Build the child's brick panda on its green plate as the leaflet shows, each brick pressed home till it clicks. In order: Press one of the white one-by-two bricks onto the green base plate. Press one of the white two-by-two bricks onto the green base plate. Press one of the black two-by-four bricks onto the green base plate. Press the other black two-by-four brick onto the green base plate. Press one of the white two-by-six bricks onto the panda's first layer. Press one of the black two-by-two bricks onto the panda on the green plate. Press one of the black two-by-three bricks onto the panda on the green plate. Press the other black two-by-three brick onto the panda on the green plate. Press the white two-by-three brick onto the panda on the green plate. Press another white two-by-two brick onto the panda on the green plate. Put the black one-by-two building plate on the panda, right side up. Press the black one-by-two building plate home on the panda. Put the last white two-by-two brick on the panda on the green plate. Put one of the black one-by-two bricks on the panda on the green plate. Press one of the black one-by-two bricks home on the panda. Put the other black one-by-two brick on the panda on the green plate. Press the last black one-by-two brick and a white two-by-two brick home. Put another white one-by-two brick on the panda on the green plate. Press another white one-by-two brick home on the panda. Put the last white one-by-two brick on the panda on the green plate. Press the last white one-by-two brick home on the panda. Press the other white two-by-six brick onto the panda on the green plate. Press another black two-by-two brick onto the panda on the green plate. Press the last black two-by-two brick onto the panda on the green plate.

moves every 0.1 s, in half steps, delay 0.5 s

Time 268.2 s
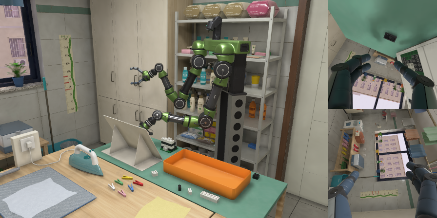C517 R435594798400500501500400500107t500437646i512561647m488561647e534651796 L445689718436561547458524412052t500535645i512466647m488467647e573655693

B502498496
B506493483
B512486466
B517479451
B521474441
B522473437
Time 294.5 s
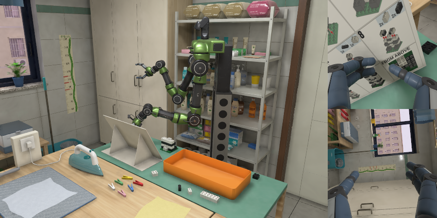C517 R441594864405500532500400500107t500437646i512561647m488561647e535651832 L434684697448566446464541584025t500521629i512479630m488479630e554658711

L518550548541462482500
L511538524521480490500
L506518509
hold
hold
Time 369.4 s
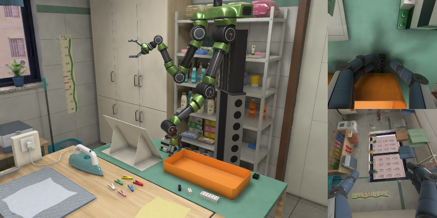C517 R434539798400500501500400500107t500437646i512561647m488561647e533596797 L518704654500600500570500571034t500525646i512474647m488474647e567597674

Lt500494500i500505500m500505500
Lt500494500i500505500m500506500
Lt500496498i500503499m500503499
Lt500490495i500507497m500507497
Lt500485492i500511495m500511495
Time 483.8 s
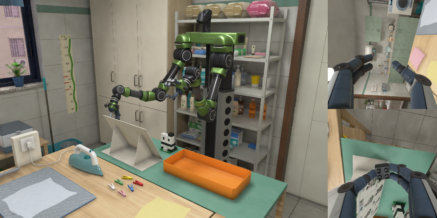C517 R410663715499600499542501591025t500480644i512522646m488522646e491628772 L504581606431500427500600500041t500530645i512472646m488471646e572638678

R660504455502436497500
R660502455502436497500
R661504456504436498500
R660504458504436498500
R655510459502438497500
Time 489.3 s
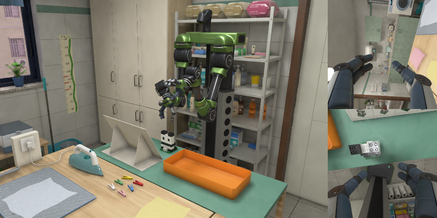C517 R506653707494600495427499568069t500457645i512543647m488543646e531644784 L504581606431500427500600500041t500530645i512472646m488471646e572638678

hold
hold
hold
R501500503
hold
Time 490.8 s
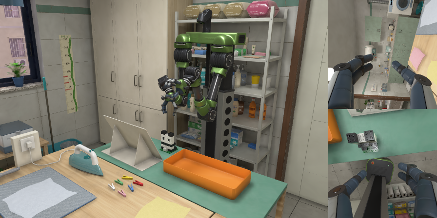C517 R509648716493599492427500568070t500455646i512543647m488543646e535645792 L504581606431500427500600500041t500530645i512472646m488471646e572638678

done
